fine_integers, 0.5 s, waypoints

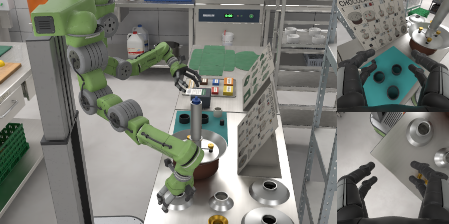R 378 -491 178, -19 28 -94, 82 58 1, 75, tips 18 -45 147, 18 45 147, -18 45 146, -18 -45 147. L 488 306 239, 55 -67 -50, -77 -64 0, 75, tips 19 46 147, 18 -45 147, -18 -45 147, -18 45 147. Base. Camera 367 -1613 1149, 0 87 -48, 100 -1 -3
37782,-49132,17754,-12967,-25150,-2362,7469,1846,-4521,14683,1842,4548,14677,-1842,4526,14639,-1842,-4517,14670,48831,30616,23923,21757,-10174,12568,7495,1851,4551,14669,1842,-4544,14695,-1842,-4511,14684,-1842,4527,14684,0,0,0

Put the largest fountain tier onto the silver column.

37708,-49697,17501,-12947,-25133,-2438,7497,1825,-4519,14667,1842,4523,14683,-1842,4501,14673,-1842,-4550,14670,48750,30007,24145,21797,-10227,12569,7500,1851,4583,14700,1842,-4583,14693,-1842,-4488,14685,-1842,4559,14684,-610,-4016,50
